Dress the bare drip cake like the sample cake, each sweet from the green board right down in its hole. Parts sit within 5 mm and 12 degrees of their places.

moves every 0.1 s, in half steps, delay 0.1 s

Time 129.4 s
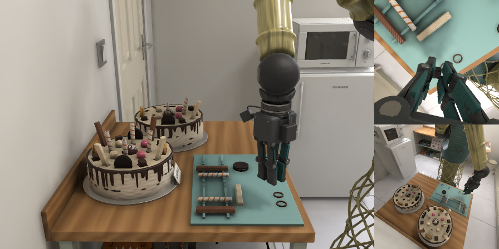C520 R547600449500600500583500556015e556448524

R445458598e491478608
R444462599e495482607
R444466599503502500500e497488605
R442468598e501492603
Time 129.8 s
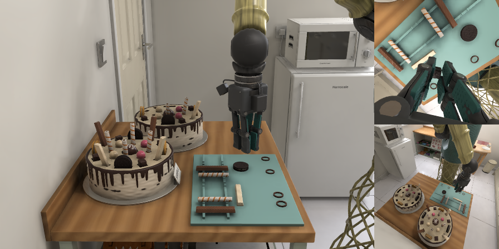C520 R535590470500600499583500555015e555443548

R441472600e503496600
R442474601e506500600
R442476601e509502600
R441478602502502501500e510506596
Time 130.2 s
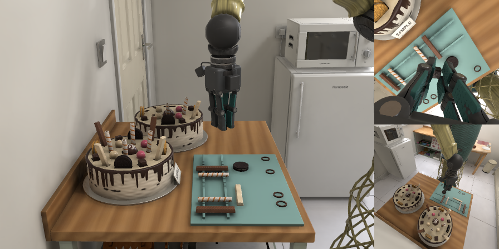C520 R522584492501600500584499554015e555442572

R441480602e513508593
R441482602e515512587
R441484602e515516584
R441486602502502501500e514520578
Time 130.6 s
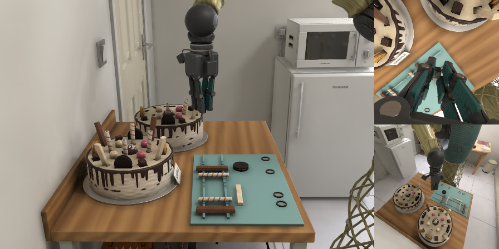C520 R509580515501600500584500554015e558444593

R440490604e516522574
R438494603e512524569
R440498601e511528564
R441502602503502500500e510530559
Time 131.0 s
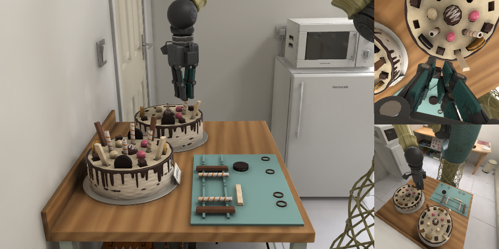C520 R496578537501600499585500553015e561450611

R441506602e507532553
R441512602502502501500e504534548
R441524600e500538543
R445536595502502501500e493544536
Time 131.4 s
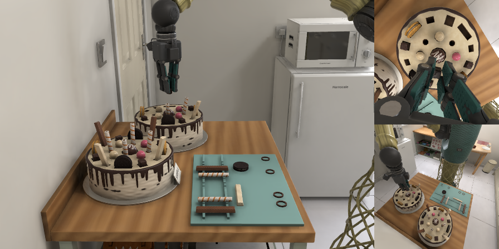C520 R484579560501600500585499552015e563457624

R454550579e485546524
R465560557e481542513
R480554530e482532503
R494536510e487518497
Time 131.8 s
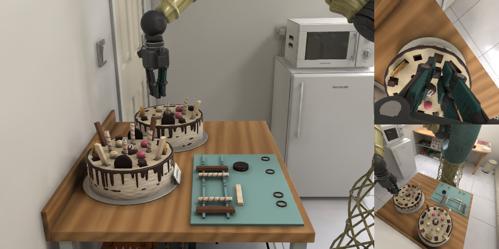C520 R474590578501600500586499551015e560467630

R500516500e494506495
hold
hold
hold
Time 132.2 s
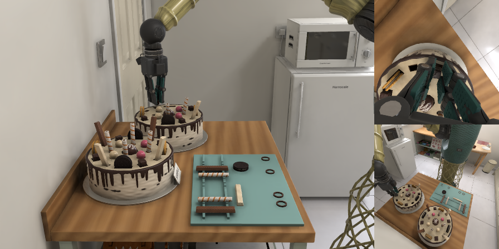C520 R472595579501600500586499551015e558470629

R501500498
hold
R503498497
R504498495
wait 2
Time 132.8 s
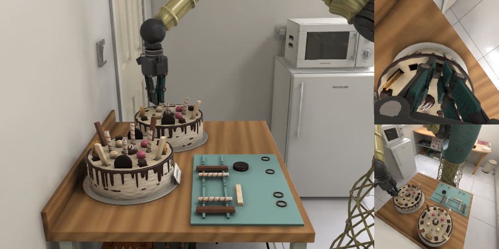C520 R473595579501600500586499551015e558469629

hold
R500506500
R501514498
R501516498
R500512497502500501500
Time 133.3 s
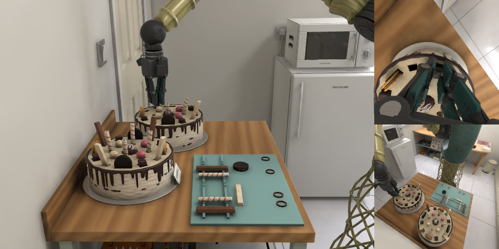C520 R473597579501600500586499551015e558470629

R500508500
R501506498
hold
hold
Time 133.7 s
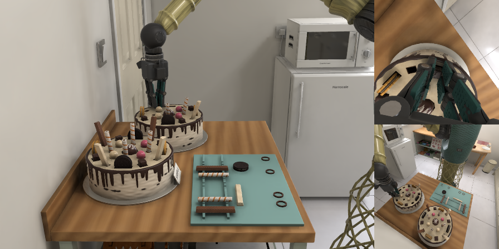C520 R473599579500600501586499551015e557471628

hold
hold
R501498498 B500500500
hold
hold
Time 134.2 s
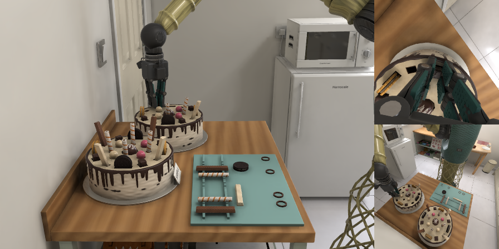C520 R473599579500600501586499551015e557471628

hold
R500500500500500500510
R500500500500500500509
hold
hold
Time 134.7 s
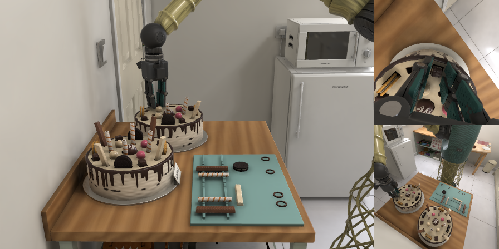C520 R473599579500600501586499551024e557471629

hold
R501488498
R501476496
R504460477498492493500
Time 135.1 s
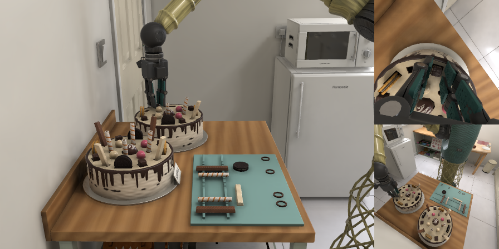C520 R473597579500600501586499551024e557471629

R509448452499482486511
R513444424499476483500
R515446402499476483500e476484448
R520452391497476482500e471484438
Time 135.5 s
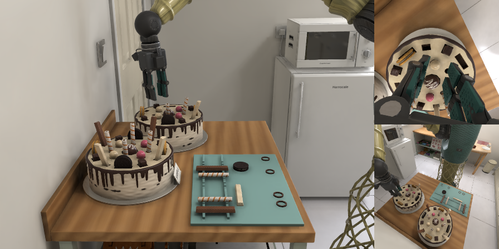C520 R475587567510600500578492562035e556469626

R521456386496476483500e470488437
R520462388495478485500e471494438
R521468389495480485500e471498436
R524472386495480485500e469502434
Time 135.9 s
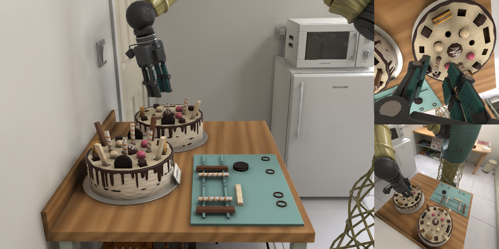C520 R479577543522598500564485575035e550465612

R524472383493480486500e469504431
R524478383492482485500e469510431
R522482385492482485500e469514429
R522486385492482485500e470516427
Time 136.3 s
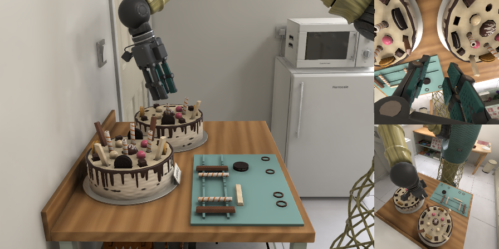C520 R484572518532595499551483584035e544466597

R524488383490482487500e470522424
R527494383490482487500e473526424
R527498383490482487500
R527504383490482487500e467556434
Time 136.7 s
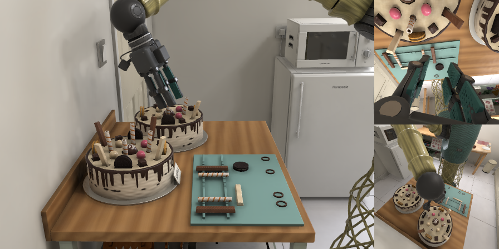C520 R489570492542591499537484592035e537470580

R528510384489482485500e465566433
R528520387489482485500e467578434
R528528387488484487500e469582431
R529542393486484485500e477578425
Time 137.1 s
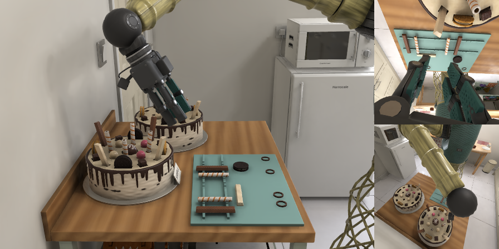C520 R495573467552585499522488597035e530484564

R529554398486484485500e484572418
R530570410488484487500
R528584424489486488500
R526594446489490491500e490598460
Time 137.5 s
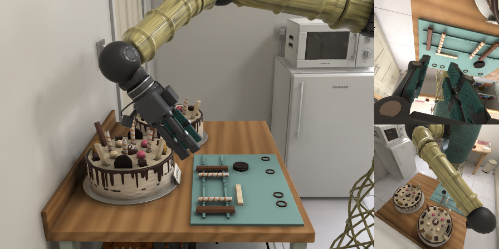C520 R501585446561579499509495600035e526500546

R520592467491494492500e491594479
R513572488495496496500e496562489
R508548497
R504522498
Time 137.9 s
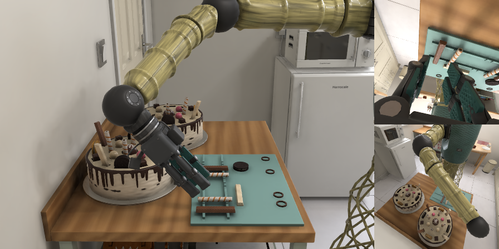C520 R505603440565576498503499600035e525519539

hold
hold
hold
hold
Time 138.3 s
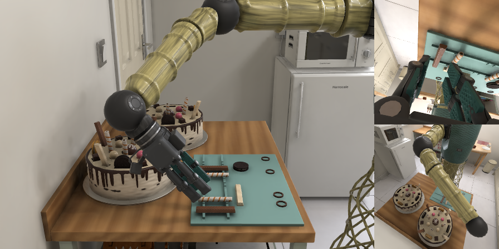C520 R505605440565576498504499600035e525520538

hold
hold
R499500502
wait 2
R506518500500500500487
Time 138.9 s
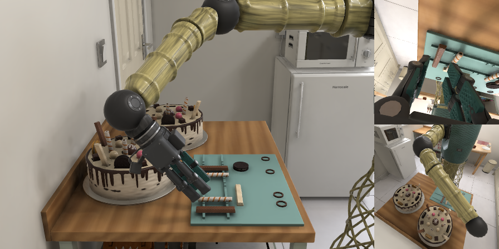C520 R505605440565576498504499600035e525520539

R510538501
R511548499
R508544499
R508530499
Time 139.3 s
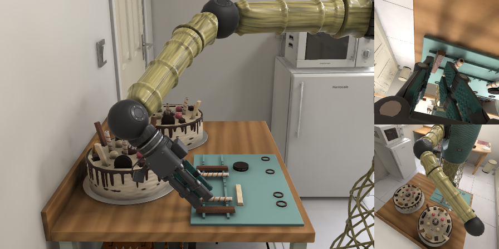C520 R507611440565576498504499600022e525524538

R506514500499500502491
hold
hold
hold
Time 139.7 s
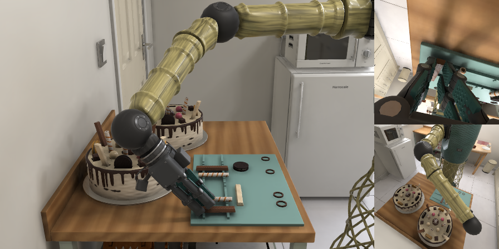C520 R508615440564577498504500600015e525526538

R500498500500500500496
R500486500
R500468500502500501500
R499438507503502505500e500446513
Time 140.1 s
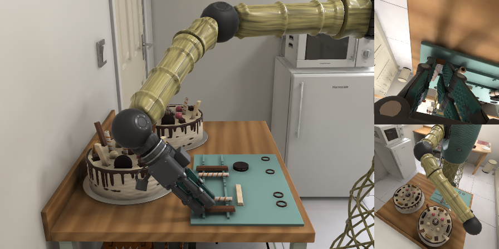C520 R508615440564576498504500600015e525526539

R497410516505502510500
R488394532507504516500
R482394548510504519500
R475402566510506519500
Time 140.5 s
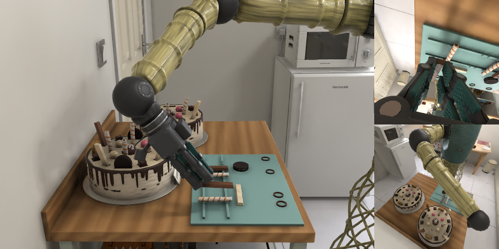C520 R506597443558581499506497600015e525510545

R470414577510506522500e516406567
R466424589512506523500e521410571
R465434596512506523500e523422575
R462448602510506525500e524432579
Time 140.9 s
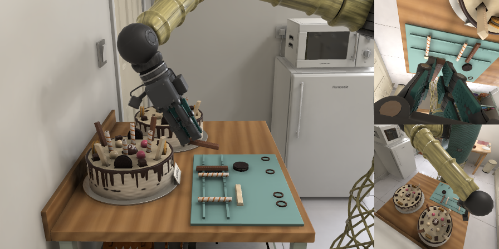C520 R500578460544590503512491599015e528490559

R460456605510506525500e527440579
R458464607509508523500e529448577
R460468608509508523500
R462476609510508525500
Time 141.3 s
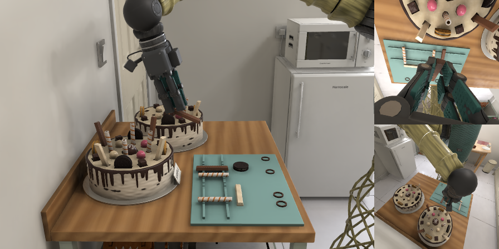C520 R492568483527596508519487597015e534477577

R460482611510506525500
R457486611508506525500
R457490611508508525500
R460496614508508525500
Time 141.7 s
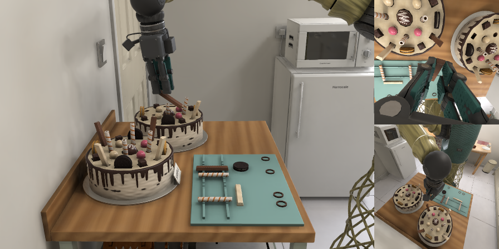C520 R483564507509599512527486595015e541470595

R462500612508508525500e536482568
R462506609508508528500
R462510609508508528500
R462516612505508528500
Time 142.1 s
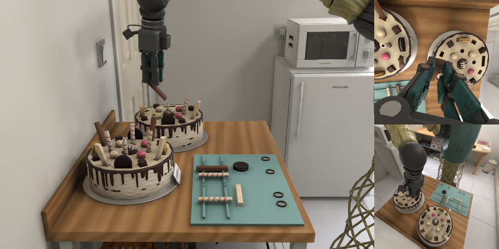C520 R474564531491598517535487593015e549467611

R463522611505508528500
R466530610506508529500
R468538605505508531500
R477550588504508532500
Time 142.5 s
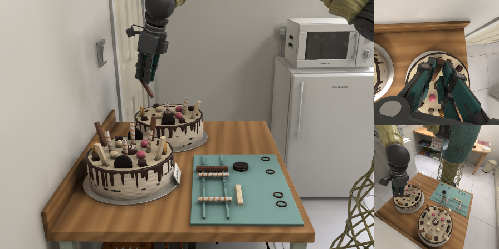C520 R466569556472594522543492590015e556469626

R486558572504508530500
R496552541503506518500
R501538514502502510500
R503518500
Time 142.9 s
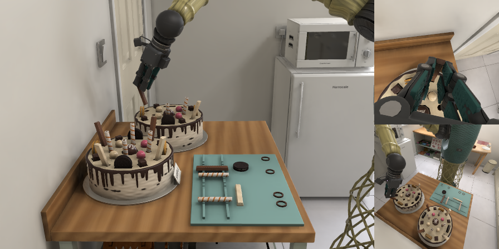C520 R463580572456586525549499587015e560474635

hold
hold
hold
R503506497
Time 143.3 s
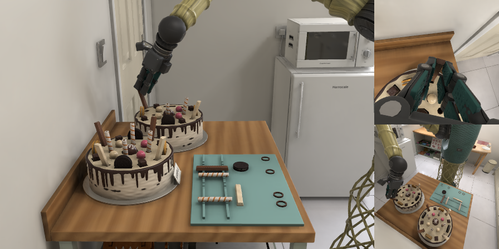C520 R463583572454585526549499587015e559475635

R504510495500502503500
R507514495
R507516495e496512502
R505520497
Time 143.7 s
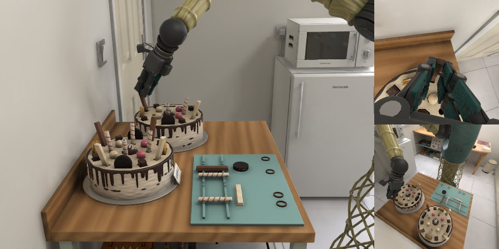C520 R464585571453584527550500587015e559476635

R505522497
R507518495
R507512495
hold
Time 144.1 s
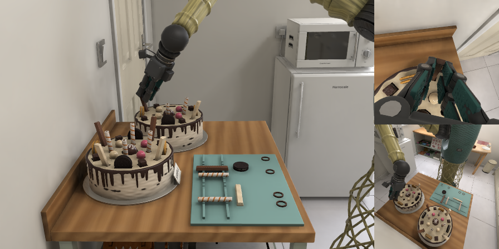C520 R465589571454584527550500587015e558478634

R501502498
hold
hold
hold
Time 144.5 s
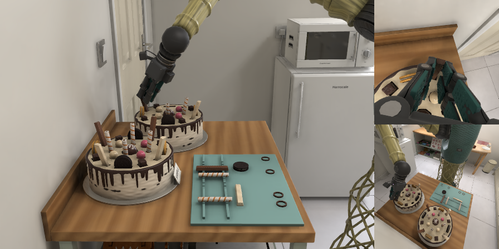C520 R465590571453584527550500587015e557478634

R501498498500500500510
R501498498500500500507
hold
hold
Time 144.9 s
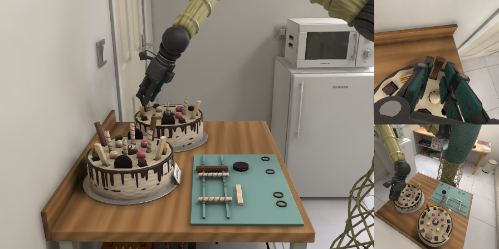C520 R465590570453584527550500587022e557478634

R500498500
R496486502
R494472500500498500500
R499454489500494503500
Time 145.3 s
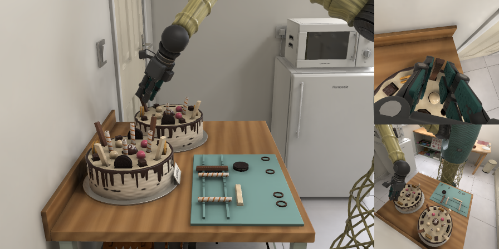C520 R464588571453584527549500587022e558478634

R508444472500492506513
R525448443502488507500
R540460413502486507500e497472476
R552476397501488508500e486476464
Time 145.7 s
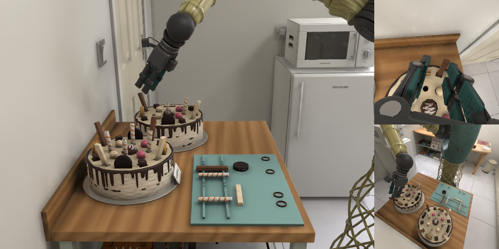C520 R468578562448582523543501590036e560473634

R556486395501488508500e481476452
R557494396500488506500e476476442
R557500396500490506500e472478434
R557504394500490506500e468480427
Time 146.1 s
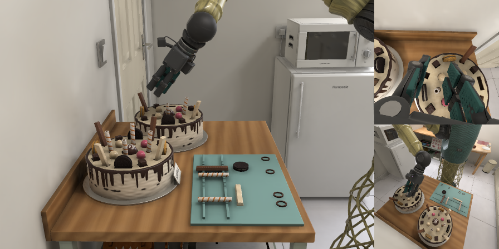C520 R480575540442579519534503594035e556467624

R559508395502490507500e467484422
R557508396502488507500e468486415
R557512396500490506500e469490410
R557512396500490506500e469492405
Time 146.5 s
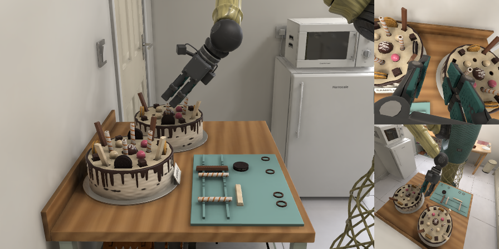C520 R492576517436575515527503596035e549463606

R557516396502490507500e469498397
R557518396502490507500e472500392
R559522398503490505500e474506388
R556524398502490507500
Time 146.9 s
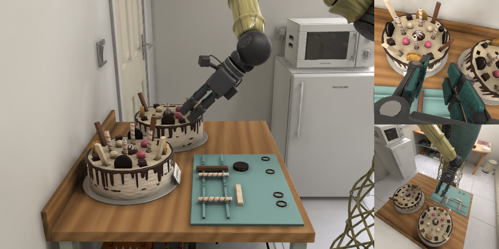C520 R505580494431572512520503598035e543462584

R555528399502490507500
R555530399502492507500
R555534399502490507500e489528380
R553540401502490507500e491538382
